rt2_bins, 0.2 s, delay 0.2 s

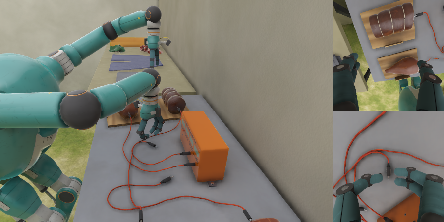R 542 -15 42, 0 -1 -100, 55 84 -1, 22, tips 0 -20 129, 12 19 130, -12 20 130. L 516 324 229, 0 0 -100, 0 -100 0, 126, tips 0 75 145, 12 -74 147, -12 -74 147. Base. Camera 635 -741 517, -4 89 -45, 100 6 3

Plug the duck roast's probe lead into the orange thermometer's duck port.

0 128 128 117 128 128 128 230 128 131 127 128 126 127 128 126 127 128 128 128 128 128 128 0 128 128 128 128 128 128 128 128 128 128 128 128
